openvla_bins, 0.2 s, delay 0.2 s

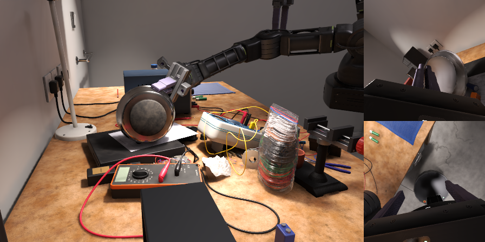R 417 -392 1244, 1 94 33, 54 -28 79, 110. L -65 -75 715, -36 28 -89, -44 80 42, 6. Camera 335, 0 -95 -33

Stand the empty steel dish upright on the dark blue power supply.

128 128 128 128 128 128 255 130 119 117 141 127 130 0
